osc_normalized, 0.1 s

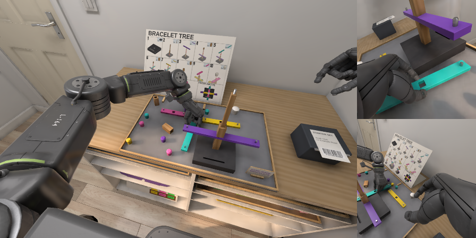R 494 -241 299, -21 45 -87, 91 43 0, 20, tips 13 16 105, 13 62 105, 5 36 62, -9 34 56, -18 33 50. L 508 62 26, -37 2 -93, 6 100 0, 11, tips 13 -22 104, 13 -54 105, 5 -37 53, -9 -34 48, -18 -34 43. Base. Camera 131 19 493, 65 17 -74, 26 -97 0

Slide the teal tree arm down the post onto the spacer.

[0.000, 0.000, 0.000, 0.000, 0.000, 0.000, 0.50, 0.000, 0.000, 0.000, 0.000, 0.000, 0.000, 0.000, 0.000, 0.000, 0.000, 0.000, 0.000, 0.000, 0.000, 0.000, -0.001, 0.000, 0.007, 0.000, 0.000, 0.000, 0.99, 0.000, 0.000, 0.000, 0.000, 0.000, 0.000, 0.000, 0.000, 0.000, 0.000, 0.000, 0.000, -0.001, 0.004, 0.010, 0.000, 0.000, 0.000]
